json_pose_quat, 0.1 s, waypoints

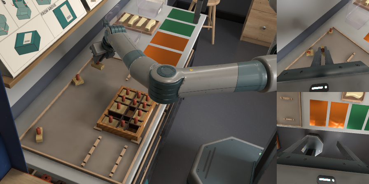R 482 -203 261, 0 0 -100, 0 -100 0, 128. L 819 210 125, 48 -31 -82, -55 -83 -1, 14. Base. Camera 251 1202 953, 25 -70 -66, -91 -40 8
{"right": {"position": [0.482, -0.203, 0.261], "rotation": [0.000, -1.000, 0.000, 0.001], "gripper": 0.128}, "left": {"position": [0.819, 0.210, 0.125], "rotation": [0.084, 0.912, -0.277, 0.290], "gripper": 0.014}, "base": [0.000, 0.000, 0.000]}

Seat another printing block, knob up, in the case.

{"right": {"position": [0.482, -0.202, 0.261]}, "left": {"position": [0.746, 0.255, 0.130], "rotation": [0.145, 0.834, -0.463, 0.262], "gripper": 0.000}, "base": [0.000, 0.000, -0.001]}
